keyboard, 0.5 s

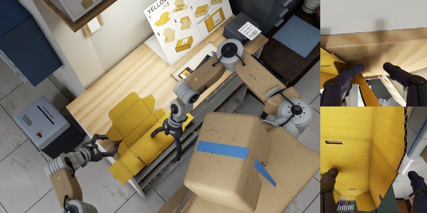R -62 1326 411, -29 88 -37, 71 -6 -70, 126, tips 0 -75 146, 0 74 147. L -290 1318 433, 50 66 56, -71 -6 71, 35, tips 0 26 146, 0 -25 146. Base. Camera 1347, -6 91 41, 100 6 0

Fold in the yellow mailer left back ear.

R> s1 x7 L> d50 r18 s18 k4 e3 l4 thumb 0 -1 1 index 0 0 1
